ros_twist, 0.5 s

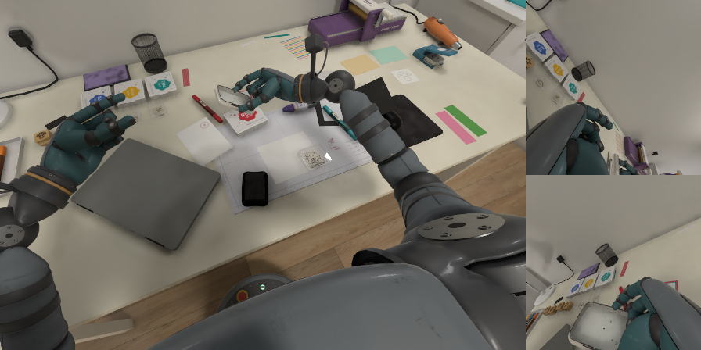R 524 -138 141, 7 93 -36, 99 -11 -7, 39, tips 15 10 125, 15 83 126, 6 45 63, -10 43 56, -22 41 51. L 459 85 240, 22 -96 15, -96 -18 23, 55, tips 15 1 124, 15 -94 125, 6 -43 74, -10 -40 66, -22 -39 60. Camera 116 -26 498, 46 -19 -87, -38 -92 0

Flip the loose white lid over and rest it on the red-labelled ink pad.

right_twist: {linear: {x: -0.060, y: 0.069, z: 0.067}, angular: {x: 0.72, y: 0.01, z: -0.06}}
right_gripper: {position: 0.023}
right_thumb: {thumb_x: 0.000, thumb_y: 0.000, thumb_z: 0.000}
right_index: {index_x: 0.000, index_y: 0.000, index_z: 0.000}
right_middle: {middle_x: 0.000, middle_y: 0.000, middle_z: 0.000}
right_ring: {ring_x: 0.000, ring_y: 0.000, ring_z: 0.000}
right_little: {little_x: 0.000, little_y: 0.000, little_z: 0.000}
left_twist: {linear: {x: -0.011, y: -0.036, z: 0.024}, angular: {x: -0.59, y: -0.13, z: -0.24}}
left_gripper: {position: 0.055}
left_thumb: {thumb_x: 0.000, thumb_y: 0.000, thumb_z: 0.000}
left_index: {index_x: 0.000, index_y: 0.000, index_z: 0.000}
left_middle: {middle_x: 0.000, middle_y: 0.000, middle_z: 0.000}
left_ring: {ring_x: 0.000, ring_y: 0.000, ring_z: 0.000}
left_little: {little_x: 0.000, little_y: 0.000, little_z: 0.000}
